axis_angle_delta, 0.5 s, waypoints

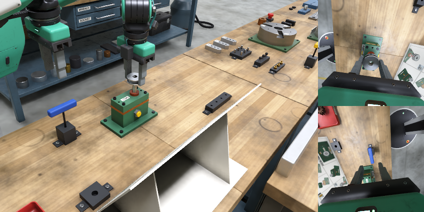R 494 -37 237, 1 3 -100, -97 23 0, 45. L 603 165 153, 0 0 -100, 97 -23 0, 47. Camera 985 -468 580, -34 74 -58, 88 46 7

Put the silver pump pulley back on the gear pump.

right position: 0.0 0.0 0.0
left position: 0.0 -0.1 -1.9; gripper: 3.7
